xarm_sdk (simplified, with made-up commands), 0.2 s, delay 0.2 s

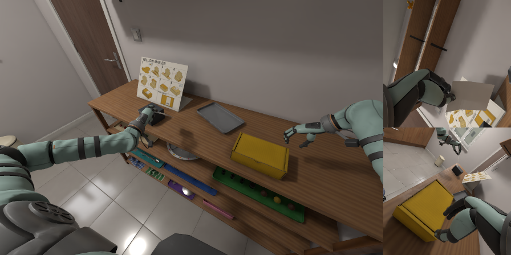R 596 -196 996, 0 0 -100, 20 98 0, 34, tips 12 16 104, 17 63 105, 4 63 106. L 526 406 1045, 86 21 -46, -50 19 -84, 0, tips 14 -34 104, 18 -44 105, 4 -41 105. Base. Head 23 39. Camera 111 34 1428, 67 30 -68, 38 -92 -3
right.set_servo_cartesian([596.2, -196.4, 995.8, 180.0, -0.1, 168.7])
right.set_gripper_position(362)
right.move_thumb(12.4, 15.9, 104.2)
right.move_index(17.3, 62.9, 105.3)
right.move_middle(3.7, 62.8, 105.6)
left.set_servo_cartesian([526.1, 405.6, 1045.0, -118.7, 15.6, -84.5])
left.set_gripper_position(0)
left.move_thumb(13.5, -34.2, 103.9)
left.move_index(18.0, -43.6, 104.7)
left.move_middle(3.6, -41.1, 105.3)
base.move(0.0, 0.0, 0.0)
head.move(22.6, 38.9)

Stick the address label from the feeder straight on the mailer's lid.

right.set_servo_cartesian([596.2, -196.8, 995.8, 180.0, -0.2, 168.2])
right.set_gripper_position(367)
right.move_thumb(12.3, 15.6, 104.2)
right.move_index(17.2, 63.1, 105.4)
right.move_middle(3.7, 63.0, 105.6)
left.set_servo_cartesian([532.3, 305.3, 1040.4, -118.1, 17.4, -83.2])
left.move_thumb(13.4, -44.8, 100.1)
left.move_index(17.2, -36.5, 101.7)
left.move_middle(4.0, -36.2, 102.5)
base.move(0.0, -0.1, 0.0)
head.move(22.5, 38.9)
